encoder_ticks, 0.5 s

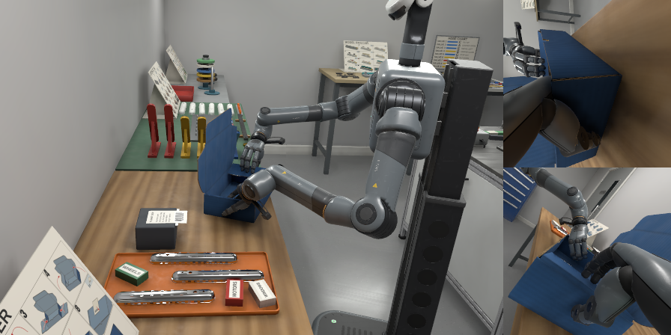R joints 28 48 -35 85 122 -62 -83, 531 -123 67, 2 51 -86, 3 86 51, 46, tips 17 16 124, 26 77 125, 6 79 125, -15 75 121. L joints 1 35 -28 111 48 -42 -85, 540 137 23, 72 -1 -70, 8 99 6, 5, tips 16 -23 124, 24 -45 116, 6 -45 112, -13 -44 109. Torso joints 703. Base. Camera 173 1364 693, 22 -90 -37, -97 -26 5
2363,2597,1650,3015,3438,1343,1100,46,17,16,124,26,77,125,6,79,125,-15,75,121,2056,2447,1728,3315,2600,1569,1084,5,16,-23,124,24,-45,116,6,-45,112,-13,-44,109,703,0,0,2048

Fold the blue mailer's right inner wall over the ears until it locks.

2444,2646,1521,3107,3257,1407,1288,31,17,23,123,26,70,124,6,73,124,-15,69,121,2057,2446,1727,3307,2606,1573,1079,0,18,-34,122,24,-42,114,6,-43,111,-13,-43,108,702,0,0,2048
